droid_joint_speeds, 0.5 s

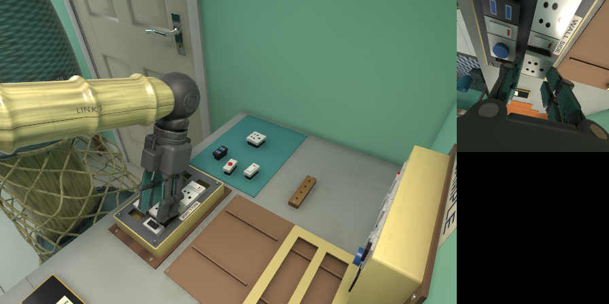R joints 107 39 65 115 -85 -97 -3, 634 -200 873, -11 -41 -91, 96 -26 0, 43. Torso joints 568. Camera 924 -485 1321, -31 70 -64, 93 37 -4

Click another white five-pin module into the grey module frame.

[-0.03, -0.01, -0.04, 0.00, -0.04, 0.05, 0.02, 0.71, 0.000]
